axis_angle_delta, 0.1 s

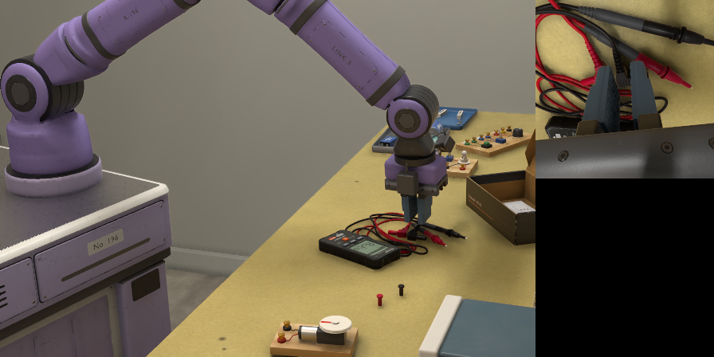R 461 -769 45, 11 1 -99, 13 -99 1, 14. Camera -818 -1468 613, 74 59 -32, 61 -79 -5

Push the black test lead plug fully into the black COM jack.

position: 0.3 0.2 -0.2; rotation: -0.88 -0.48 0.00 2.4
